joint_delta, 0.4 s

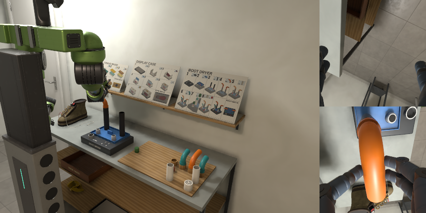R joints -45 52 56 -21 -77 -132, 604 271 1118, -7 14 -99, -100 2 7, 26, tips 0 -21 144, 12 22 146, -12 23 146. L joints 48 -20 122 -28 -111 -35, 230 478 927, 21 38 -90, -94 -18 -29, 126, tips 0 75 145, 12 -74 147, -12 -74 147. Torso joints 737. Base. Camera -609 -1021 1700, 80 50 -35, 54 -84 4

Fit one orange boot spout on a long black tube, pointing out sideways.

R501502500501497498505t500497500i500503500m500503500 L500500500500499500500 B500500500
